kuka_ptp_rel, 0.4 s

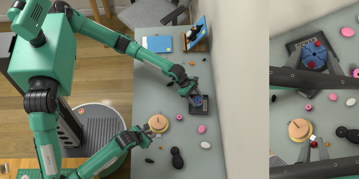R joints 1 48 -13 124 -126 64 -8, 512 -266 142, 50 43 -75, 66 -75 0, 17. L joints 42 5 -46 65 -146 50 -2, 762 -36 53, 53 -43 -73, -63 -78 0, 57. Torso joints 727. Base. Camera 597 -815 1521, -11 50 -86, 99 2 -11

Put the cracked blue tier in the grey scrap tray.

R: PTP_REL {A1 -0.01, A2 -0.01, A3 -0.01, A4 0.08, A5 -0.07, A6 0.03, A7 0.06}
R: GRIP(0.0)
L: PTP_REL {A1 0.20, A2 -1.75, A3 -0.54, A4 -5.73, A5 0.78, A6 -4.16, A7 -2.17}
L: GRIP(54.1)
